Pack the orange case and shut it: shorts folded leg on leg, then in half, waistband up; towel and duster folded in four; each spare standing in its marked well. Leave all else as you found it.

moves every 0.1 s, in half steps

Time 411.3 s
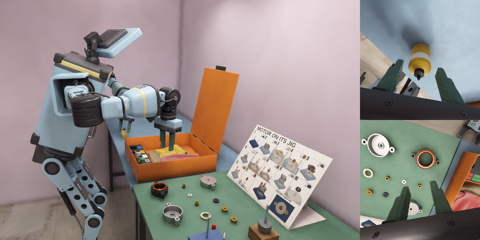C515 R491597495500600500424500566036e425549455 L409645675488596473591500459059e367558737

L500518500
L500514500
hold
hold
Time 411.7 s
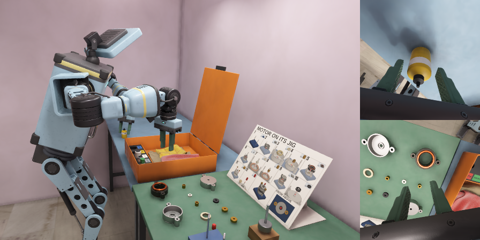C515 R491597495500600500424500566036e425549455 L409648675488596473591500459059e368559737

hold
L500500500500502500470
L500500500500502500460
L500500500500500500460
L500500500500500500460
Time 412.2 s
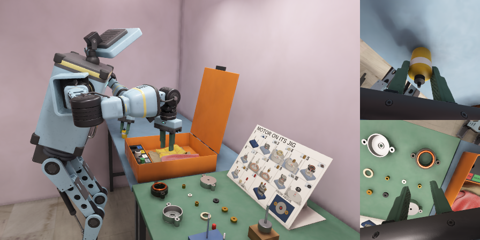C515 R491597495500600500425500566036e425549455 L409648675488596474591500458037e368559737

L500500500500500500490
L500500500500500500490
L500500500500500500490
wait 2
L503488502
L505476503
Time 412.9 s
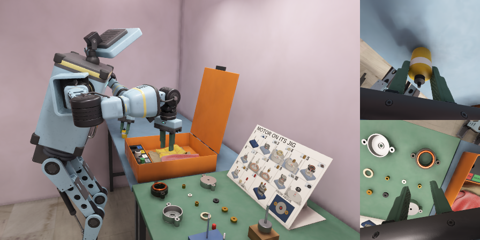C515 R491597495500600500425500566036e425549455 L410647676488596474591500458036e368558737

L507462504
L510452503
L517444503499498502500
L522444499
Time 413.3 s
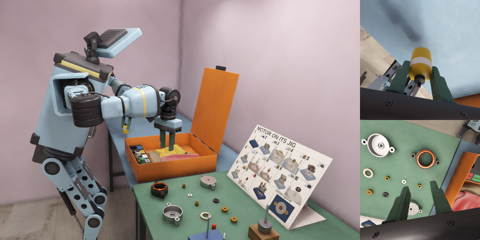C515 R491597495500600500425500566036e425549455 L412637676488596473591500459036e365556737

L530446487500500500500
L536448472
L542452459e563496499
L545456450
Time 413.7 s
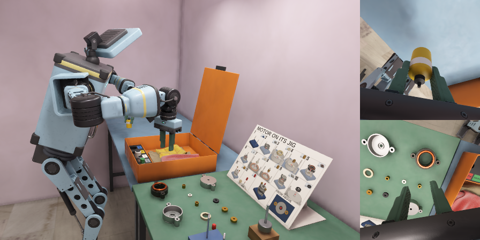C515 R491597495500600500425500566036e425549455 L419626671488596473591500459036e373555738

L545460445
L541468440
L532476440
L526482439
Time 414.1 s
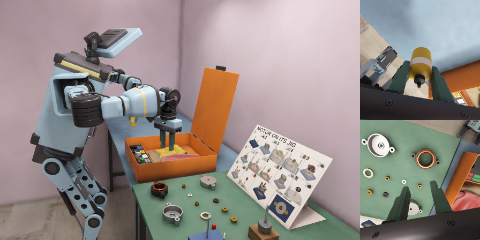C515 R491597495500600500425500566036e425549455 L428619659488596474591501459036e391555735

L524486438
L524486438
L523488435
L525488432e577494459
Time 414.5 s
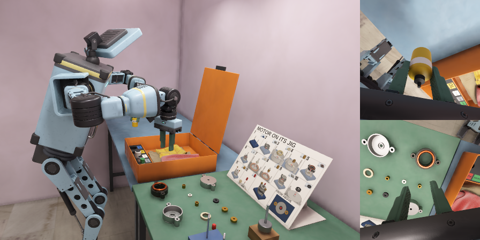C515 R491597495500600500425500566036e425549455 L433616645488596474591501459036e407555728

L525490432e575492453
L525492432
L525494432
L525494432
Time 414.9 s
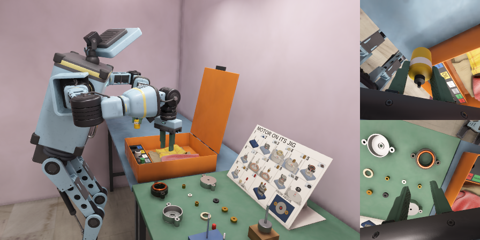C515 R491597495500600500425500566036e425549455 L439614630488596474591501459036e423555718

L523498432
L520500433
L515502430e551498439
L509506427
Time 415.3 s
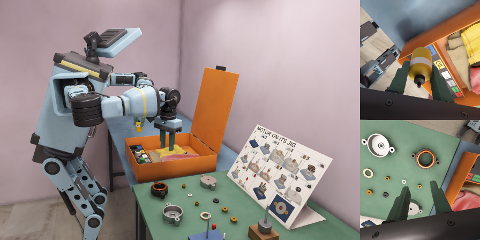C515 R491597495500600500425500566036e425549455 L444614616487596474591501459036e435555705

L503510426
L497514425
L494518430
L496522435
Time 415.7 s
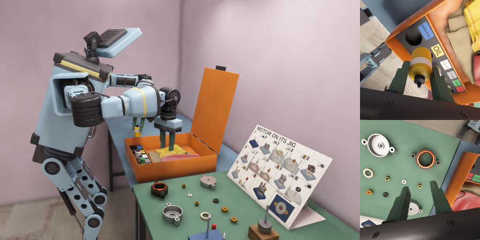C515 R491597495500600500425500566036e425549455 L444617600488596474591501459036e444558690

L497528445
L501534454e517516454
L502542464
L501548473
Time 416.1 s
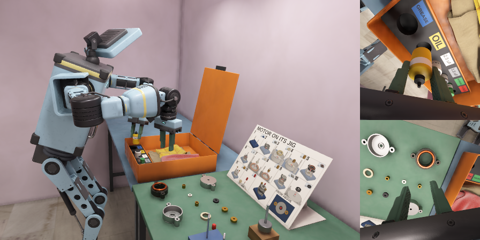C515 R491597495500600500424500566036e425549455 L444625590487596474591501459036e448562680

L501542482
L501530489
L500514496
hold
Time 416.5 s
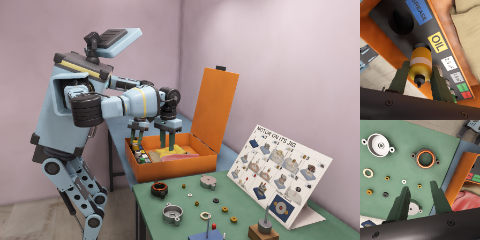C515 R491597495500600500424500566036e425549455 L444631587488596473591500459036e448567677

L500500500
hold
L500500500
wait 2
L500502500
L498506499
L498510499
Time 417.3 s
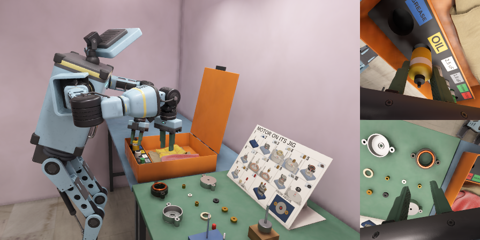C515 R491597495500600500425500566036e425549455 L444632587488596473591500459036e448567677

L498512499501500498500
L500510500
L500510500
L500510500
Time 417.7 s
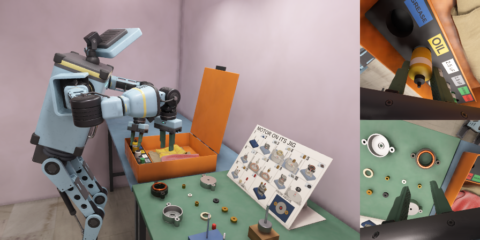C515 R491597495500600500425500566036e425549455 L443634587488596474591500459036e448568676

L500510500
L500510500
L500512500
L500512500
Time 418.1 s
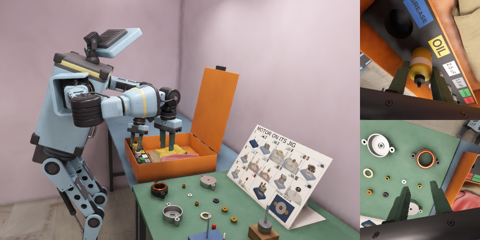C515 R491597495500600500425500566036e425549455 L443636586488596473591500459036e447570676

L500496500
hold
hold
hold
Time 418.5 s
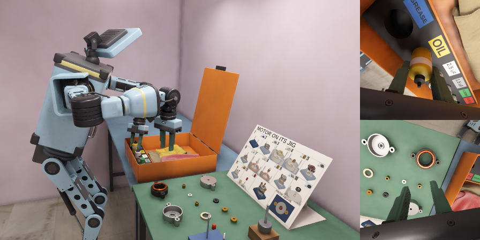C515 R491597495500600500425500566036e425549455 L443636586488596474591500459036e447569676

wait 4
L500502500
L498506499
L500508500
L500508500
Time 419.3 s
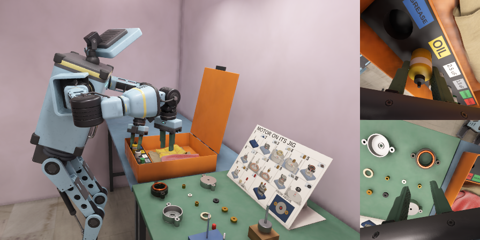C515 R491597495500600500425500566036e425549455 L443637586488596474591500459036e447570676

L500508500
L500510500
L500508500
L500508500
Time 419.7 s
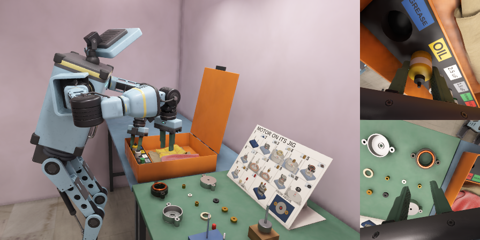C515 R491597495500600500425500566036e425549455 L443639586488596474591500459036e447571676

L500508500
L500508500
L500508500
L500508500
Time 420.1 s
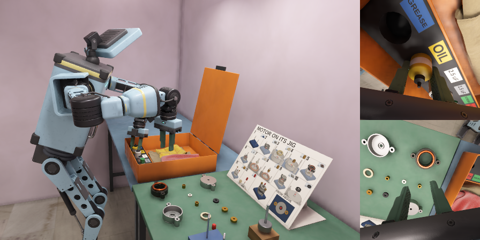C515 R491597495500600500425500566036e425549455 L443641586488596474591500459036e447572676

L500508500
L500508500
L500508500
L500508500
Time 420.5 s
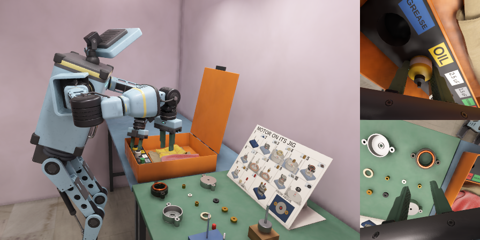C515 R491597495500600500425500566036e425549455 L443642586488596474591500459036e447573675

L500508500
L500500500
hold
hold
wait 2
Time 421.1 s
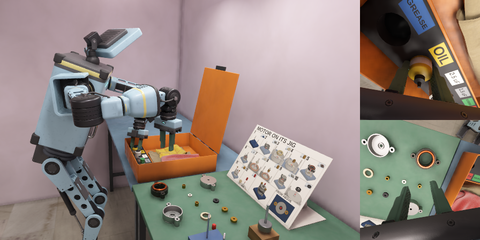C515 R491597495500600500425500566036e425549455 L443642586488596474591500459036e447573675

hold
L500500500500500500510
L500500500500500500508
hold
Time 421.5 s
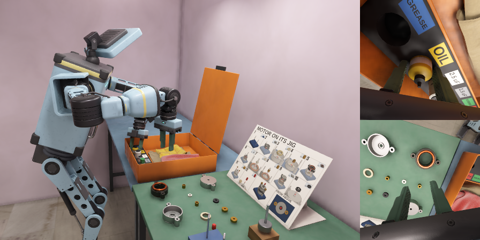C515 R491597495500600500424500566036e425549455 L443642586488596474591500459044e447573675

hold
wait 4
L500486500
L500468500
L501452503
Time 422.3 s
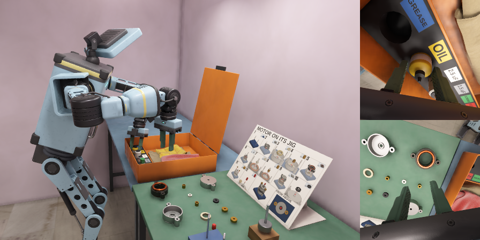C515 R491597495500600500425500566036e425549455 L443640586488596474591500459044e447572676

L501442505
L505432515500496500500
L510432527499492502500
L518438549497488501500e486458557
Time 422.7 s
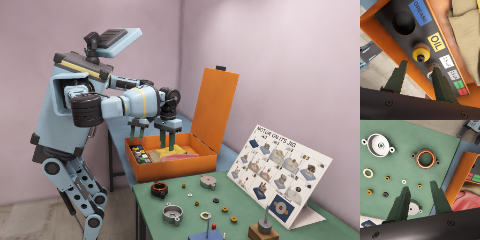C515 R491597495500600500425500566036e425549455 L444625589489596473592500462044e447564680

L523446568497484501500
L525464577497482501500
L525486574499484502500
L526498572497484501500
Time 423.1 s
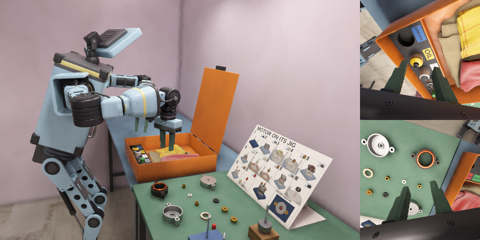C515 R491597496500600500424500566036e425549455 L449617605492595470596500473044e441559696

L526500572497484501500
L525500574497482501500
L525500574497482501500
L526502575498484499500e453492554
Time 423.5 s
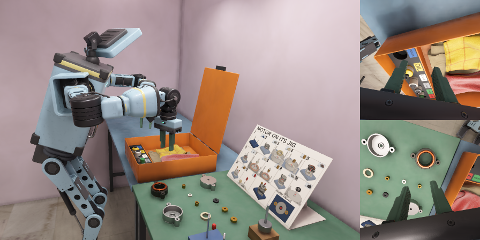C515 R491597495500600500425500566036e425549455 L455617621496594467599499486044e430559710

L527502573498484499500e453490549
L528502576497482501500
L529502579497482501500
L527504578498484499500
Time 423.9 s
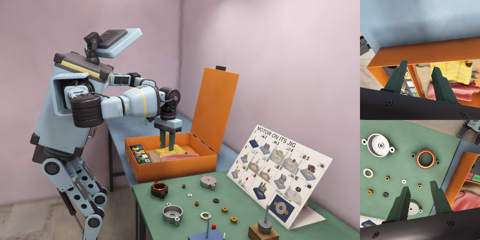C515 R491597495500600500425500566036e425549455 L461618637500594465600499499044e419558721

L528504580498484499500
L528506580498482499500
L528506580497482501500
L530506581499484502500e462492522
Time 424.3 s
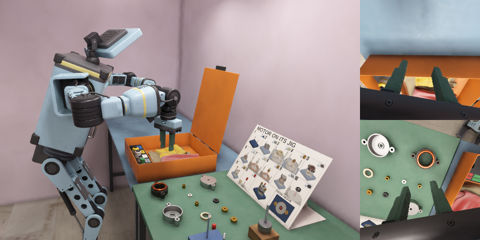C515 R491597495500600500425500566036e425549455 L466619654505593463599499512044e409559727

L530508584500484500500e464492519
L529510586498482499500e466498515
L529512586497482501500e469500514
L531512587497484501500
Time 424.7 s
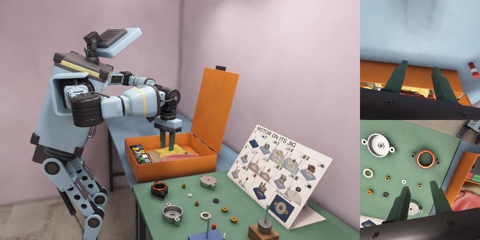C515 R491597495500600500425500566036e425549455 L473621673510592463597500524044e402558731

L532512590498484499500
L532514590498482499500
L530516589498482499497
L529516583498484499500
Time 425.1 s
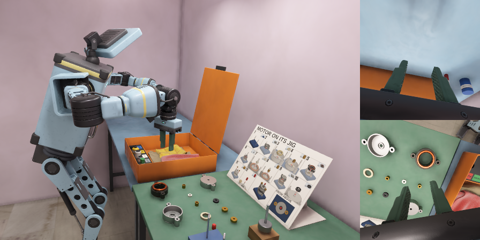C515 R491597495500600500425500566036e425549455 L479624692514592463593500536042e399559732

L526516572498486499500
L519512555500490500500
L515508538500494500500
L507504520
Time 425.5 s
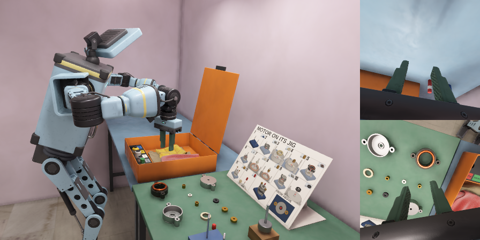C515 R491597495500600500425500566036e425549455 L484626705517591463590500543041e399561731

hold
hold
L500500500
B500500499
B500500490
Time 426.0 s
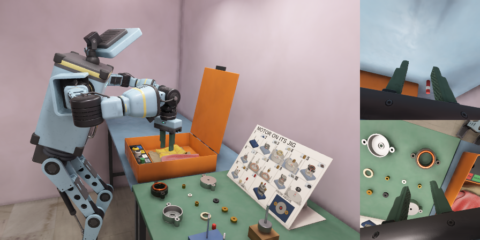C515 R491597495500600500425500566036e425549455 L484627706518591463590500544041e400561731

B500500473
B500500456
B500500444
B500500439
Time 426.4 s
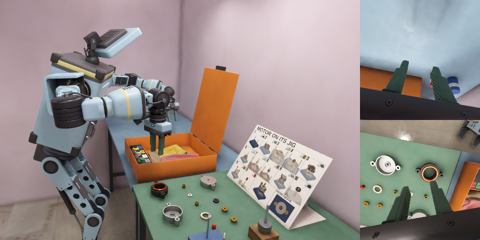C515 R479597482500600500433500574036e409549449 L497627691513591461594500533041e416561727

B500500442
B500500451
B500500466
B500500484
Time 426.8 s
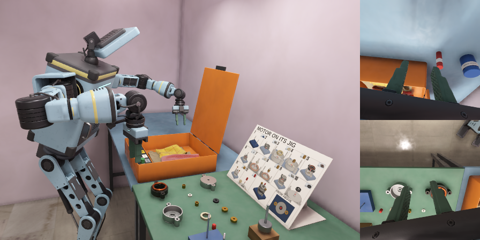C515 R461597466500600500444500583036e388549444 L510627671507591460598500518041e436561718

hold
hold
hold
hold
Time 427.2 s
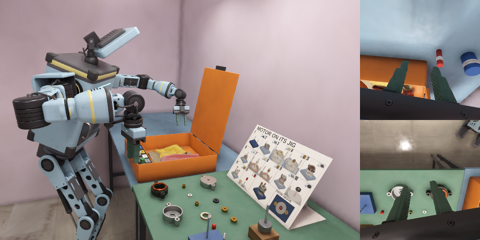C515 R461597466500600500445500583036e387549444 L511627671507591460598500518041e436561718

hold
L507502500
L515504497
L525506493
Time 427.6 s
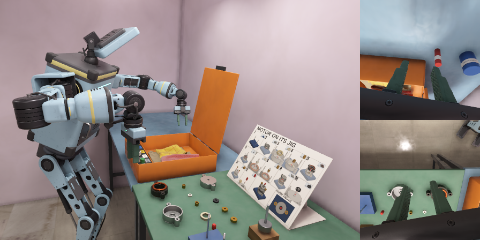C515 R461597466500600500445500583036e387549444 L513627670507591460598500518041e437561717

L532510493
L537514491
L538518490
L536520489
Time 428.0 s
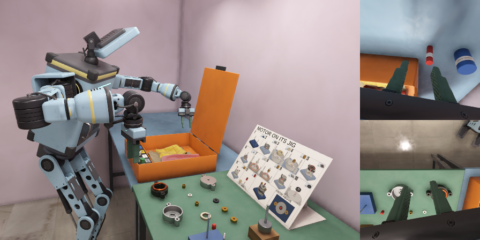C515 R461597466500600500445500583036e387549444 L521631668507591460598501518041e444564711

L532520488
L526522487
L521524487
L515526486
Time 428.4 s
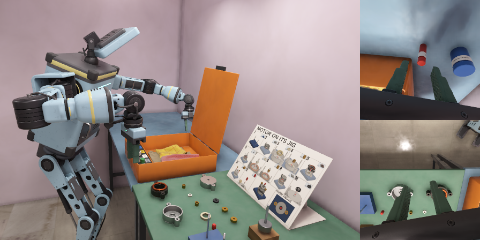C515 R461597466500600500445500583036e387549444 L526636666507591460598501518041e449567704

L511526485501498498497
L506530485
L504532484
L503532486
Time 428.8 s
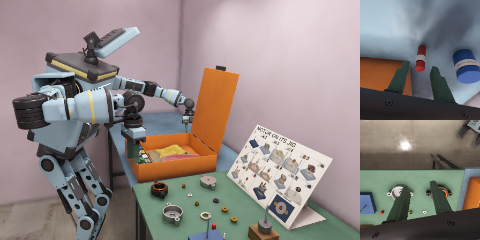C515 R461597466500600500445500583036e387549444 L527642662508591460598500519038e451570700

L502528488e508508486
L500524491
L500516496
L499510497
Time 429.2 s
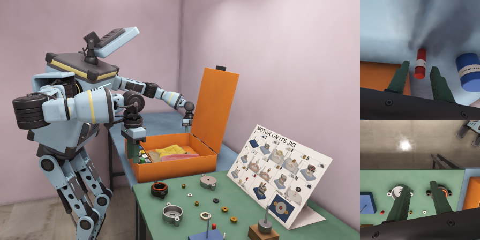C515 R461597466500600500445500583036e387549444 L528647661508591460598500519038e452572698

hold
hold
hold
L500500500499500502481
L500500500499500502462
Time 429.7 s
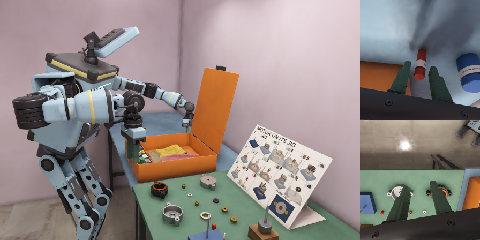C515 R461597466500600500445500583036e387549444 L528647661507591460598500519026e452572698

L498500499
hold
hold
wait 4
L498488503
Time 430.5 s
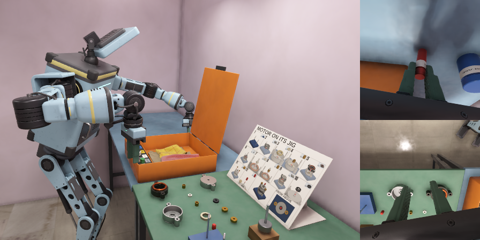C515 R461597466500600500445500583036e387549444 L527647660507591460598501519017e452572698

L496472507
L492456509
L488446509
L479436509
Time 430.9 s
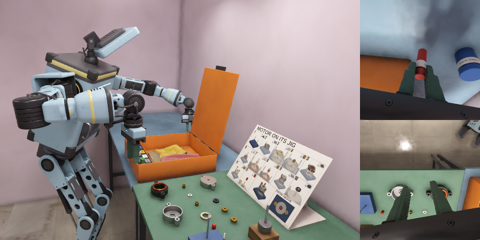C515 R461597466500600500445500583036e387549444 L526638662507591460598500519017e450568703

L467432506e470462545
L451430502e462460550
L440434496500502500500e458466550
L439444490e456472544
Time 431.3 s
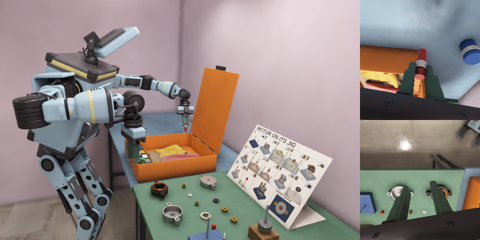C515 R461597466500600500445500583036e387549444 L516623662508591460598499519017e442560713

L437458485
L443464474
L447474463
L451478449
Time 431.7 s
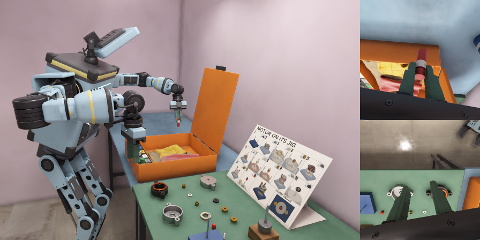C515 R461597466500600500445500583036e387549444 L504615657508591460598500518017e435557719

L453480437
L455482426
L458484421e520492486
L462488418
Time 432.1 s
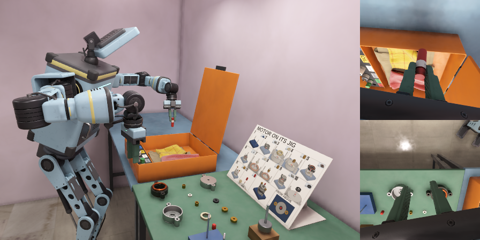C515 R461597466500600500445500583036e387549444 L494612642508591460598500518017e436556718

L462490418
L464494422
L467498424
L470500423
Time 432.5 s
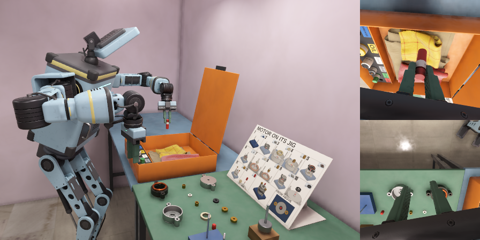C515 R461597466500600500445500583036e387549444 L486610624507591460598500518017e443556712

L472500424e540498458
L474502421e542496455
L475502419e544500447
L476504417e544504440
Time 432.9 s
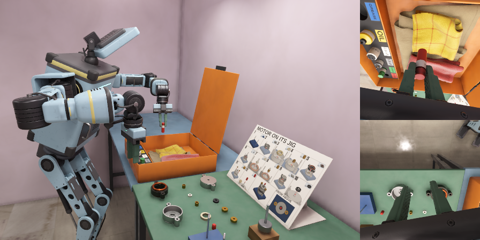C515 R461597466500600500445500583036e387549444 L481610609507591460598500518017e453556702

L479502416e543504433
L480504415e541504429
L480506415
L482504414
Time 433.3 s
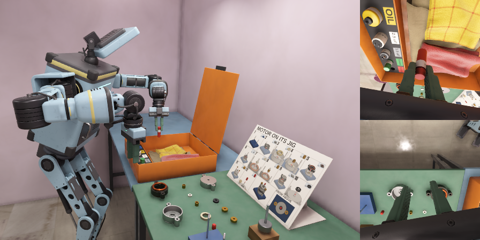C515 R461597466500600500445500583036e387549444 L476611589507591460598500518017e462557686

L482506414
L483506417
L483508417e521502420
L484508419
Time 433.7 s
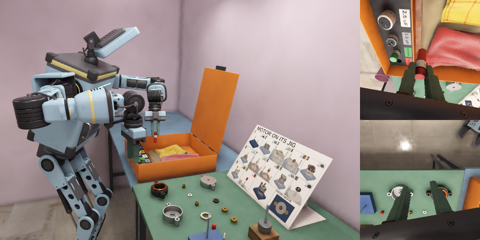C515 R461597466500600500445500583036e387549444 L473613570507591460598500518017e467559669

L483508421
L484510424
L483510428
L483510433
